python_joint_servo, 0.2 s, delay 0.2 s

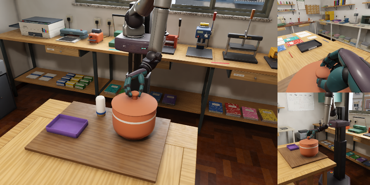R joints -45 53 -9 124 59 -56 49, 505 138 228, 66 23 -72, 53 -82 22, 24, tips 15 29 124, 21 71 125, 4 65 126, -12 63 122, -28 65 109. Torso joints 926. Base. Camera 1334 357 717, -85 -21 -49, -26 97 4
arm.servo_j([-0.782, 0.930, -0.156, 2.170, 1.033, -0.983, 0.851])
arm.gripper.move(0.024)
arm.move_thumb(0.015, 0.029, 0.124)
arm.move_index(0.021, 0.071, 0.125)
arm.move_middle(0.004, 0.065, 0.126)
arm.move_ring(-0.012, 0.063, 0.122)
arm.move_little(-0.028, 0.065, 0.109)
torso.move(0.926)
base.move(0.000, 0.000, 0.000)

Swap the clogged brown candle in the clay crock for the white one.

arm.servo_j([-0.708, 0.797, -0.213, 2.232, 0.793, -0.902, 0.828])
arm.gripper.move(0.009)
arm.move_thumb(0.018, 0.055, 0.113)
arm.move_index(0.021, 0.055, 0.121)
arm.move_middle(0.004, 0.055, 0.121)
arm.move_little(-0.028, 0.066, 0.109)
